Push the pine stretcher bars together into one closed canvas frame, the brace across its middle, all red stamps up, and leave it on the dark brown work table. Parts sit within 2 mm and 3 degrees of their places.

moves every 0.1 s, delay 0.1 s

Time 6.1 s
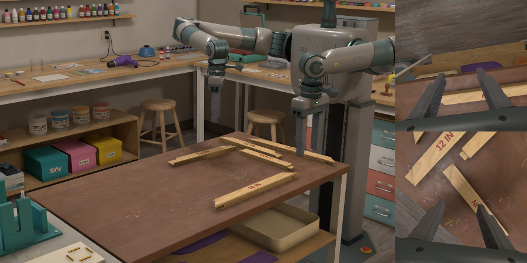C517 R518640743499600499478499402062e486561821 L580635635501600500419501441061e666553649

R538546553500538499500 L435541509499566501500e431530505
R537543551500536499500 L435540509500566501500e431531510
R532536543500530499500 L436540509500566501500e432535514
R524528533500523499500 L438538509499563501500e434534518
R515516520500514499500 L447533508499554501500
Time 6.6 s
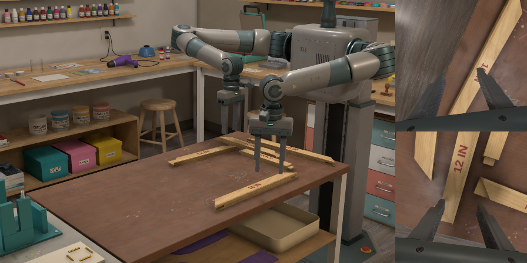C517 R533659764499600499433499426062e484571830 L552652639501600501406501534061e637565652

R507508510501507499500 L459526506499542501500
L476515503499525501500
R502499501 L490506501499512501500
R502498500500500500500 L498500500
hold
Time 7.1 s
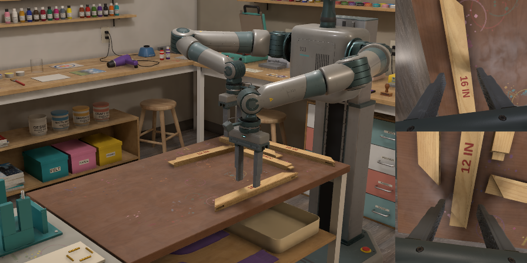C517 R535662768500600500426500432062e483574832 L538661641501600500433501574061e620574657

L501498500500500501500
R500500501
hold
R500505501 L500504501
R500514502 L500514503
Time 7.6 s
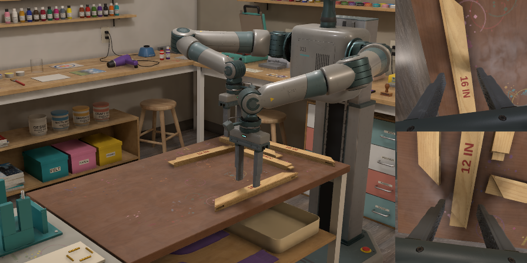C517 R535662768500600500426500432062e483574832 L538661641500600500433500574061e620574657

R500521502 L500521503
R500524501 L500524503
R501519501 L501519502
R501511500
L501504501
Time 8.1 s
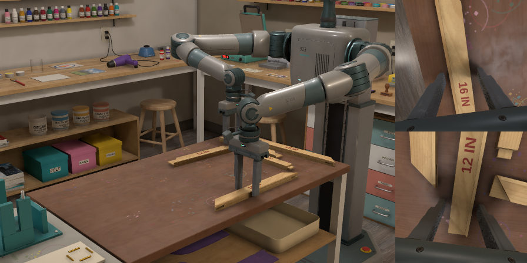C517 R535670768500600500426500432062e483580831 L538670641500600500433500574061e619579658

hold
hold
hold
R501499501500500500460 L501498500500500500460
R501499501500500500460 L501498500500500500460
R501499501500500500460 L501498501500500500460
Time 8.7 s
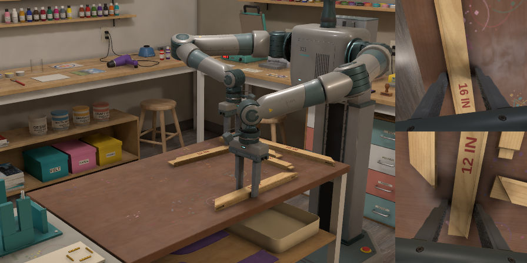C517 R535671768500600500426500432040e483581831 L538670641500600500433500574040e619580658

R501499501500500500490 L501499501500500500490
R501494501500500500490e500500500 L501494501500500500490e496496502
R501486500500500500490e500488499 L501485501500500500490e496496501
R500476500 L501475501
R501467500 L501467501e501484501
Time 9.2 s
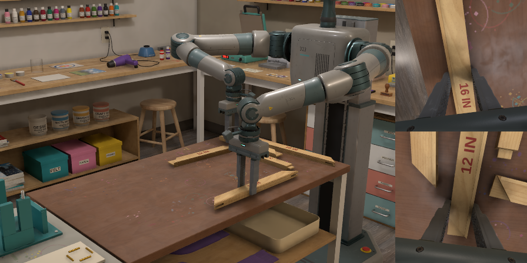C517 R535668768500600500426500432040e483580831 L538668641500600500433500574040e619579658

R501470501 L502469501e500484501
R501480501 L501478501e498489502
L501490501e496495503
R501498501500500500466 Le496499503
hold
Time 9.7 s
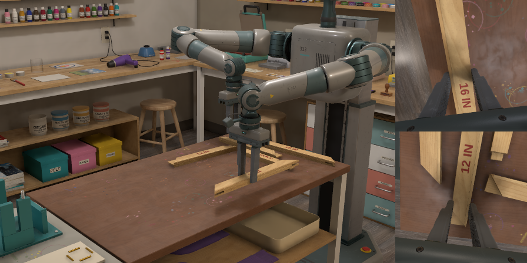C517 R535660768500600500426500432030e483573833 L538659641500600500433500574040e620573657

hold
hold
R501499501500500500540
R501501501500500500540
R500511501500500500540
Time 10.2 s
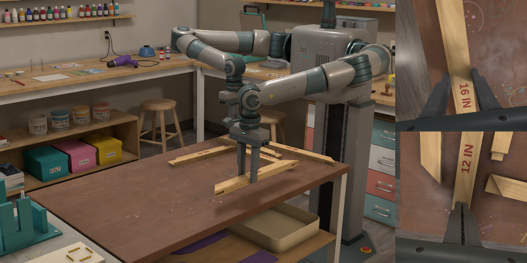C517 R535659768500600500426500432018e483573833 L538659641500600500433500574040e620572657

R500523501500500501529
R500530502
R501528501
R501518501500500500500
R501509500
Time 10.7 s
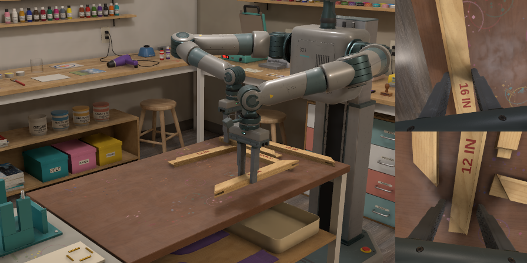C517 R535669768500600500426500432062e483579832 L538659641500600500433500574040e620572657

hold
hold
hold
R501499501500500500460
R501499501500500500460
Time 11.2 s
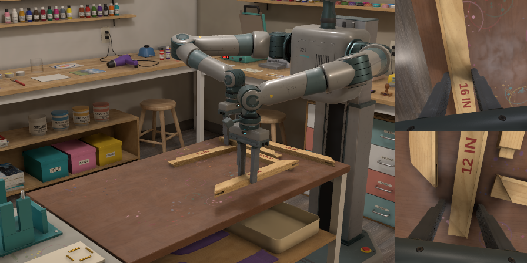C517 R535671768500600500426500432060e483581831 L538659641500600500433500574040e620572657

R501499501500500500460
R501499501500500500490
R501494501500500500490
R501486500500500500490
R500476500e500482502
R501467500
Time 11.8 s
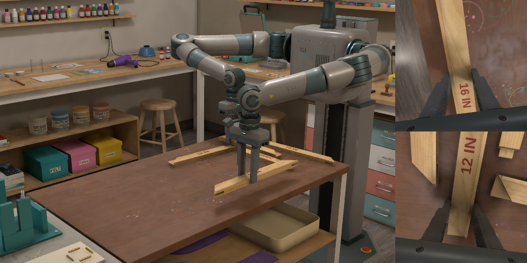C517 R535669768500600500426500432040e483580832 L538659641500600500433500574040e620572657

R501469501
R501479501
R501491501
hold
hold
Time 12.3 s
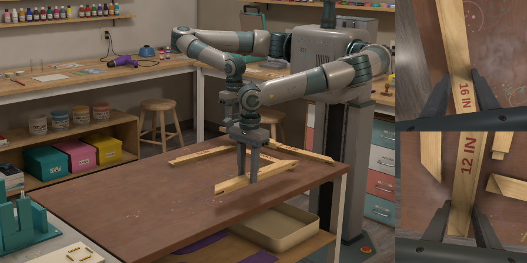C517 R535659768500600500426500432040e483573833 L538659641500600500433500574040e620572657

hold
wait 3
R502499501
hold
hold
hold
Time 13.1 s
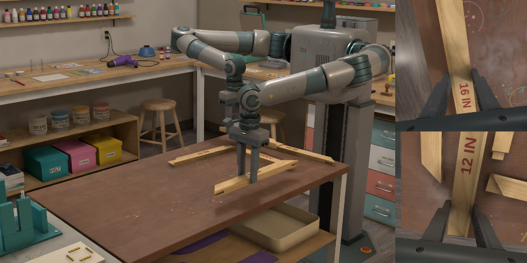C517 R535659768500600500426500432040e483573833 L538659641500600500433500574040e620572657

R497498502499509500500 L506498515500493500500
R493498505499520500500 L511498531500486500500
R488498508500533500500 L518498551500476500500
R484499510500542500500e499502520 L523498565500470500500e515484495
R482499511500548500500e499501522 L526499574501465499500e510482498
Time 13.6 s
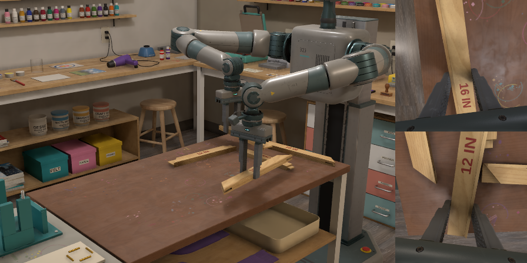C517 R532659770500600500411500453040e483574836 L541659652499600499420500560040e624570656

R480499512500551500500e499502524 L527499578501464499500e507482500
R480499512499552500500e500503524 L528499579502463499500e500483503
R480499512499552500500e501503524 L528499579501463500500
R481500512500552500500 L528499579501462500500
R481502511500550500500 L528499579501463499500
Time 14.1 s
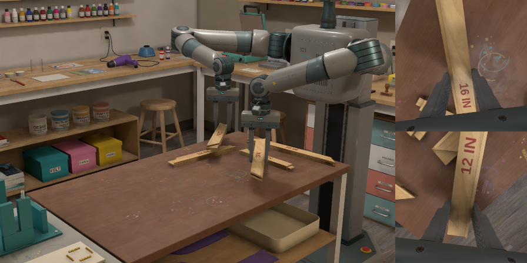C517 R523659775500600500404500528040e483574846 L553659685499600499401499510040e627561656

R484513510500544501500 L528499579502463499500
R487525508500534501500 L528500579502463499500e473492516
R493530505500521501500 L527500579501462500500e467492520
R497527502 L527502576501463499500e462495524
R500516500 L523513565501469499500e462506522
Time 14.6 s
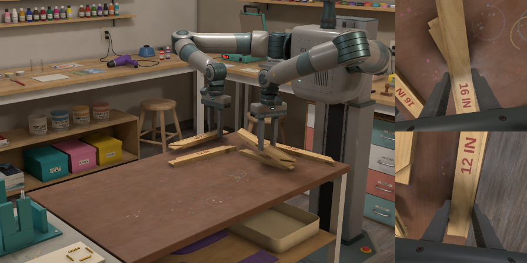C517 R517667778500600500432500573040e483580853 L564659718499600499410499456040e618556661

L519526550501476500500e466519517
L512532530501486500500e475526511
L507528514501493500500e485524506
R502499500 L503518504
hold
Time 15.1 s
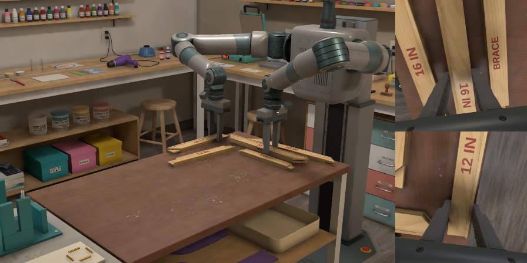C517 R517671778500600500432500574040e483582853 L570670735501600499426500433040e605562669

R502499501500501500500
R501499500
hold
hold
R502499498
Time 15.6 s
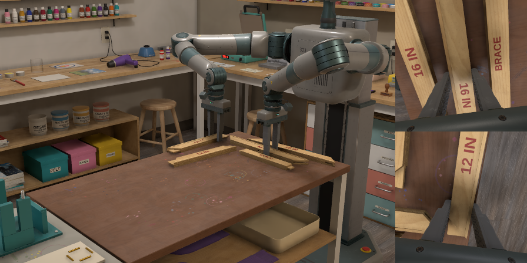C517 R517671778500600500433500574040e483582853 L570670735500600500426500433040e604564669

R503500496 L501500500
R506500493
R508500492e499498486
R510500491
R511500490
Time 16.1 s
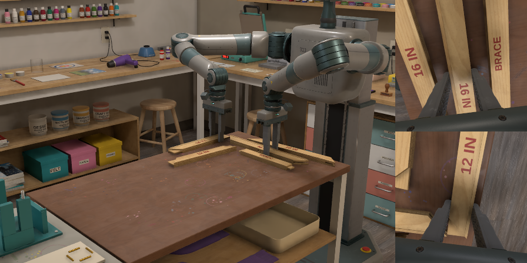C517 R519671776500600500433500574040e483582850 L570670735500600500426500433040e604564669

R513500487
R515500485
R516500484 L498500503
R515500484 L497500504
R515500485 L496500505
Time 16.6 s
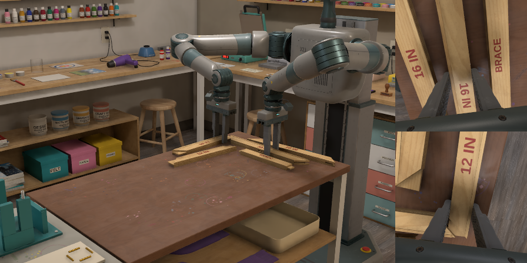C517 R522671772499600501432498573040e482582843 L570670734501600499426500433040e604563669

R513500487 L495500506
R510500490
hold
R504500497 L498500503
R502500500 L500500501
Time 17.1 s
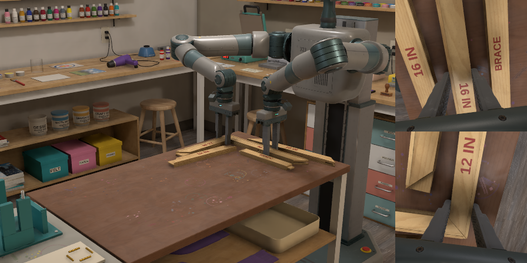C517 R525671769499600501432498573040e482583838 L570670735501600499426500433040e603563669

L501500500
hold
hold
R502500499500502500500
R502500499499503500500
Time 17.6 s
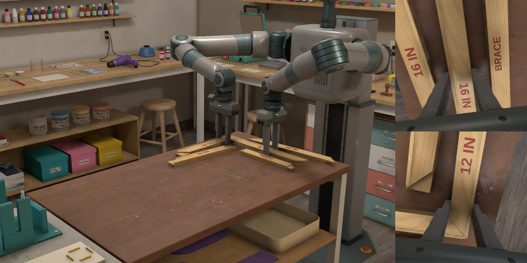C517 R525671769500600500432499574040e482583839 L570670735501600499426500433040e604563669

hold
hold
hold
R501499500500500500500
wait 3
R501499500500500500522 L501500501501500501517
hold
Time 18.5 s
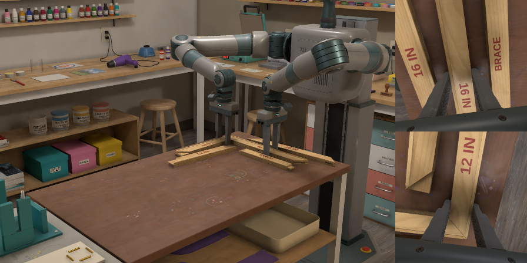C517 R525671769500600500433500574040e482583839 L570670735500600499426500433041e604563669

hold
L501499500500500500500
R501498500
R502488500500501500500 L501489500
R503474500500500500496 L500476499500501500497
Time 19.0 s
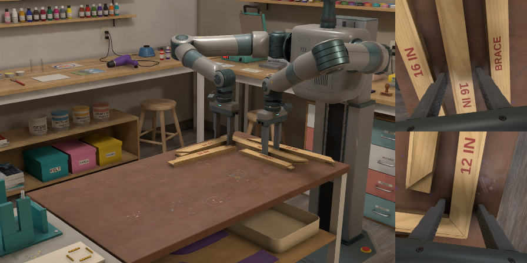C517 R525670769500600500433500575062e482583839 L570670735500600500426500433057e604564669

R511466509500486500500 L488467489500511500500
R521466522500466500500 L472466477500524500500
R533477525500451500500e500483504 L457476466500536500500
R542489519500445500500 L449487461500543500500
R550498504500445500500 L445496462500546500500
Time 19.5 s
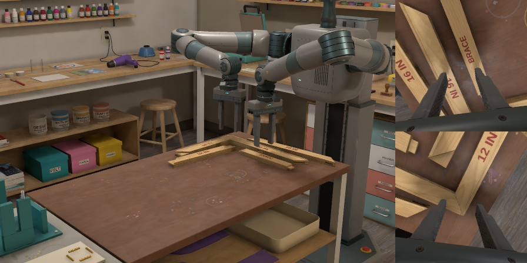C517 R533659775500600500410500544058e482576842 L559659727500600500410500457054e608556667

R557502486501448500500 L441501467500549501500
R563503471501452500500e514501414 L435502477500551501500e477531511
R568503459501455499500e523500401 L429503491499553501500e464534523
R570503452500458499500e533501399 L425504506499554501500e453532536
R571502449500459499500e541503403 L425504520499551502500e448525546
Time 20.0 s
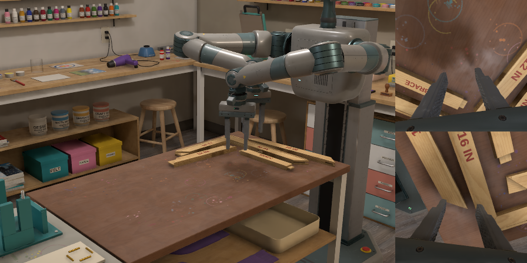C517 R558660766499600500404499471058e486575814 L532659716501600501404501529054e601565671

R568502451500462499500e546504412 L430504529499546502500
R558501458500468499500 L442503529499538502500
R545501468499475499500 L457502524499528501500
R527500481 L475501515499517501500
hold
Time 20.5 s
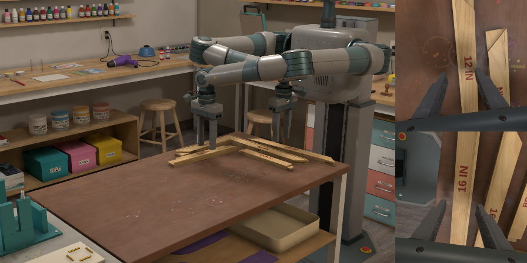C517 R582661748500600501430500429058e505576778 L506661726501600500436501577054e582574690

R503499497499498500500 L497500504
hold
R500500500500500500500 L501500501500500501500
hold
R501500501
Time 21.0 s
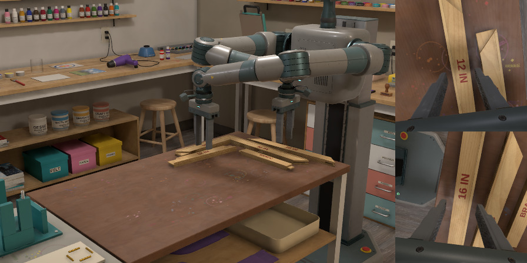C517 R584661746500600500432500426058e507576775 L504661727500600500440500580054e580575693

R501506501 L501505501
R501515501 L501515501
R500523501 L501523501
R500525500 L501525501
R500519500 L501519501
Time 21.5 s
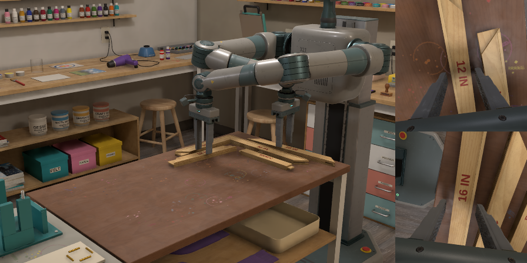C517 R584666746500600500432500427058e507580775 L504667727500600500440500580054e580578693

R501511501
L501503500
hold
R501499500
R501499500500500500460 L501499500500500500460
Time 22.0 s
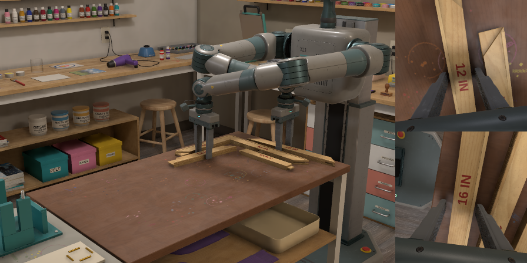C517 R584670746500600500432500427058e507584775 L504671728500600500440500580054e579582693

R501499500500500500460 L501499500500500500460
R501499500500500500460 L501499500500500500460
R501499501500500500490 L501499501500500500490
R501497501500500500490 L501497501500500500490
R501489501500500500490 L501489501500500500490e499493501
R501480500e499493502 L501479501e500487500
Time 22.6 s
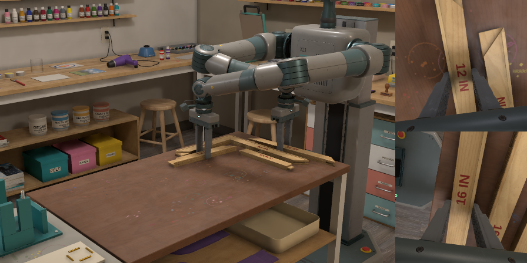C517 R584670746500600500432500427040e507584775 L504671728500600500440500580040e579582693

R501470500e498476502 L501469500e502480499
R501467501 L501466500
R501475500 L501475501
R501487500 L501486501
hold
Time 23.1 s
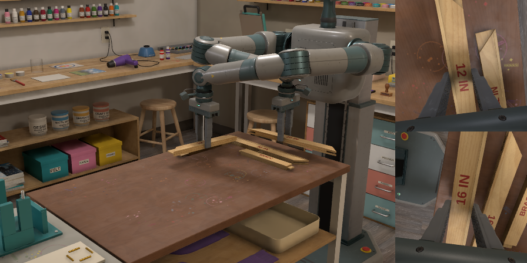C517 R584659746500600500432500427040e507576775 L504660728500600500440500580040e580574693

hold
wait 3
R501499501
L502498500
hold
hold
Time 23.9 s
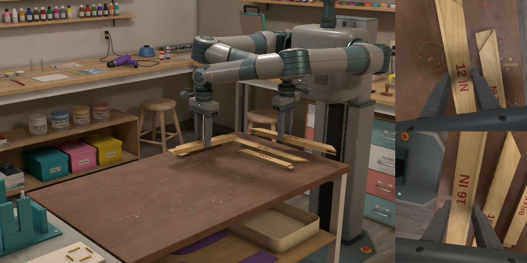C517 R584659746500600500432500427040e507575775 L504659728500600500440500580040e580574693

hold
L511494491
R499499500 L523489480500499500500
R487499501 L538483466
R471499502500501500500 L549480456501498500500e542483453
